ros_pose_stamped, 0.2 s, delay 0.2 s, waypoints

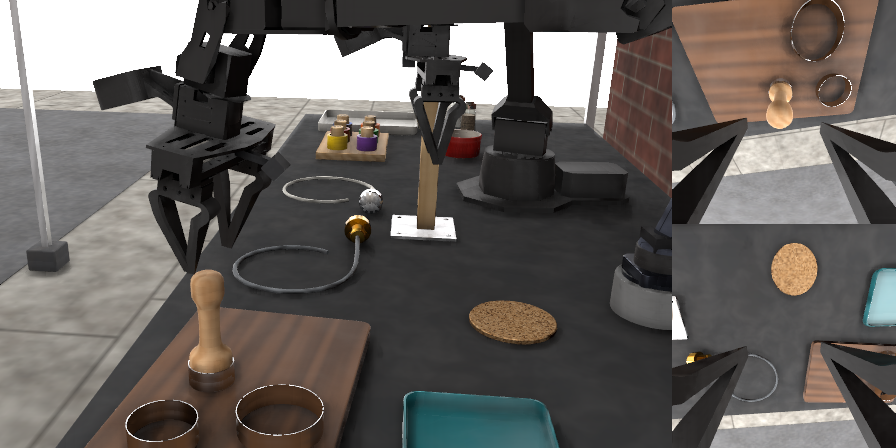R 281 -7 957, 0 6 -100, 4 100 6, 66. L 501 203 917, 16 -3 -99, 32 95 2, 66. Camera 388 782 1146, 0 -94 -34, -100 -1 2
right_pose: {position: {x: 0.2807, y: -0.0068, z: 0.9571}, orientation: {x: 0.020, y: 0.999, z: 0.032, w: 0.002}}
right_gripper: {position: 0.0660}
left_pose: {position: {x: 0.5011, y: 0.2034, z: 0.9168}, orientation: {x: 0.162, y: 0.983, z: -0.002, w: 0.084}}
left_gripper: {position: 0.0660}

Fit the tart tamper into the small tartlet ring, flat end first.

right_pose: {position: {x: 0.2808, y: -0.0066, z: 0.9567}, orientation: {x: 0.020, y: 0.999, z: 0.033, w: 0.002}}
left_pose: {position: {x: 0.4768, y: 0.2161, z: 0.9668}, orientation: {x: 0.159, y: 0.984, z: -0.006, w: 0.084}}
